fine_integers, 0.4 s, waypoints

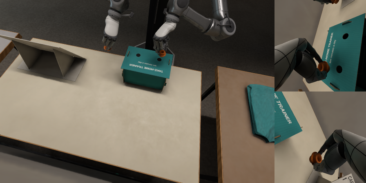R 654 -225 221, 14 -41 -90, 97 25 4, 17, tips 14 25 134, 17 68 136, 7 49 68, -11 47 60. L 612 69 221, 27 26 -93, -77 64 -4, 16, tips 15 -26 134, 16 -69 135, 7 -49 68, -11 -46 61. Base. Camera 1178 54 797, -45 -8 -89, -24 97 3
65435,-22524,22053,16843,21629,-3433,1670,1443,2532,13396,1650,6773,13605,691,4872,6777,-1083,4714,5971,61248,6864,22084,-11825,25092,1764,1633,1459,-2620,13375,1634,-6853,13537,707,-4893,6774,-1131,-4648,6056,0,0,0

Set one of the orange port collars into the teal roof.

65440,-22537,22056,16847,21638,-3448,162,1641,3479,13217,1770,5859,13369,682,4790,6827,-1081,4718,5964,60574,6426,19177,-12351,26147,1134,137,1359,-3513,13166,1736,-6040,13328,704,-4898,6774,-1130,-4645,6063,-11,-4,1
